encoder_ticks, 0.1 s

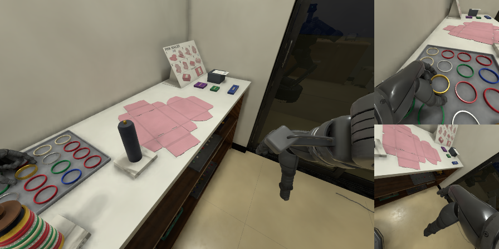R joints 98 55 -53 139 78 -107 74, 390 -194 978, 0 0 -100, 100 0 0, 96, tips 15 -12 123, 21 106 124, 4 106 125, -13 107 122, -28 104 102. L joints 68 78 -61 52 134 -66 -27, 504 572 818, 1 -58 -82, -100 -2 0, 46, tips 16 -5 124, 16 -89 125, 6 -43 74, -10 -40 66, -21 -39 59. Torso joints 172. Base. Camera 175 0 1267, 80 0 -60, 0 -100 0
3164,2678,1440,3625,2933,825,2896,96,15,-12,123,21,106,124,4,106,125,-13,107,122,-28,104,102,2818,2933,1357,2643,3575,1297,1739,46,16,-5,124,16,-89,125,6,-43,74,-10,-40,66,-21,-39,59,172,0,0,2048

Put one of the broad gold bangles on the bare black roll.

3165,2677,1441,3625,2934,824,2896,96,15,-12,123,21,106,124,4,106,125,-13,107,122,-28,104,102,2817,2935,1355,2650,3572,1299,1744,39,14,-10,124,15,-84,125,6,-43,74,-10,-40,66,-21,-39,60,172,0,0,2048
